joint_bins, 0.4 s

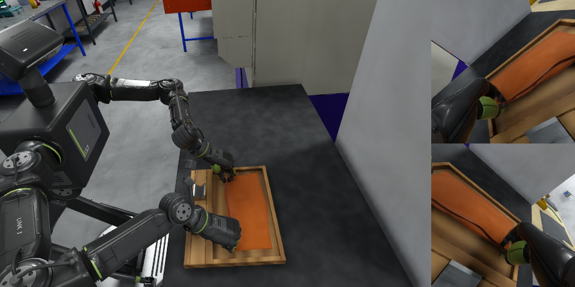R joints 87 65 -94 106 -122 57 -129, 533 -311 27, 2 0 -100, 100 -1 2, 0, tips 16 46 123, 15 62 125, 7 45 63, -10 43 56, -22 42 51. L joints 82 4 -88 84 44 -84 81, 537 -82 27, 2 -1 -100, -100 1 -2, 0, tips 16 -47 124, 16 -64 125, 7 -45 63, -10 -43 56, -22 -42 51. Torso joints 364. Base. Camera 545 -674 709, -3 76 -65, 100 -3 -8

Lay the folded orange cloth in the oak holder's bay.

136 124 131 123 147 142 116 118 127 99 129 127 151 129 128 127 136 128 126 134 128 127 133 132 126 136 123 143 121 118 123 128 161 128 127 105 129 127 130 135 128 129 132 128 129 133 128 128 128 128
